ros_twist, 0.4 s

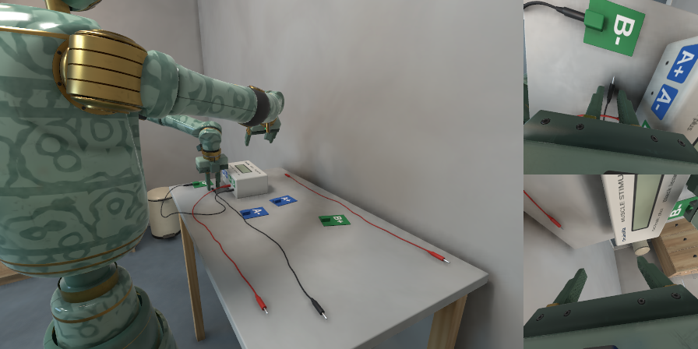R 664 78 175, 27 61 -74, -92 40 -1, 91. L 474 144 22, 4 13 -99, 95 -32 -1, 25. Base. Camera -81 -712 400, 65 69 -32, 72 -70 -3

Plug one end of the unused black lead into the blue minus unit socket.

right_twist: {linear: {x: 0.000, y: 0.000, z: 0.000}, angular: {x: 0.00, y: 0.00, z: 0.00}}
right_gripper: {position: 0.091}
left_twist: {linear: {x: 0.001, y: 0.000, z: -0.025}, angular: {x: 0.00, y: 0.00, z: 0.00}}
left_gripper: {position: 0.025}
cmd_vel: {linear: {x: 0.000, y: 0.000}, angular: {z: 0.000}}
